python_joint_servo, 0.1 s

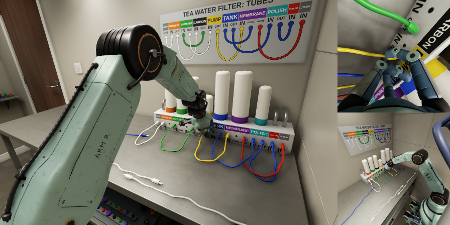R joints 2 26 89 5 18 -7, 662 -13 49, 58 1 -81, 81 2 58, 30, tips 0 29 102, 9 -18 135, -9 -18 135. Torso joints 164. Base. Camera -52 -248 430, 80 49 -35, 50 -86 -6
arm.servo_j([0.027, 0.454, 1.556, 0.082, 0.320, -0.114])
arm.gripper.move(0.030)
arm.move_thumb(0.000, 0.029, 0.102)
arm.move_index(0.009, -0.018, 0.135)
arm.move_middle(-0.009, -0.018, 0.135)
torso.move(0.164)
base.move(0.000, 0.000, 0.000)

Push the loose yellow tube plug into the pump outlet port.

arm.servo_j([0.026, 0.480, 1.519, 0.082, 0.307, -0.115])
arm.gripper.move(0.015)
arm.move_thumb(0.000, 0.029, 0.103)
arm.move_index(-0.012, -0.003, 0.132)
arm.move_middle(0.012, 0.000, 0.131)
